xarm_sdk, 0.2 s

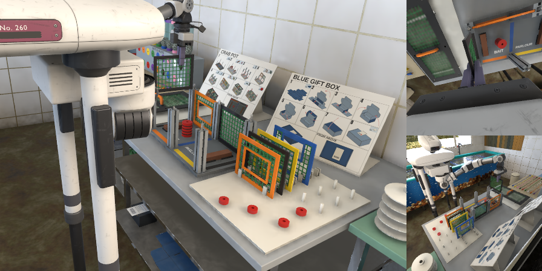R 651 442 1088, 0 0 -100, -4 -100 0, 4. Base. Camera -85 -803 1405, 53 75 -41, 83 -55 6
arm.set_servo_cartesian([651.2, 441.6, 1088.0, 179.9, -0.1, -2.6])
arm.set_gripper_position(31)
base.move(0.0, 0.0, 0.0)

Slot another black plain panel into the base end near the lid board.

arm.set_servo_cartesian([651.3, 441.6, 1081.1, 179.8, -0.1, -2.5])
arm.set_gripper_position(0)
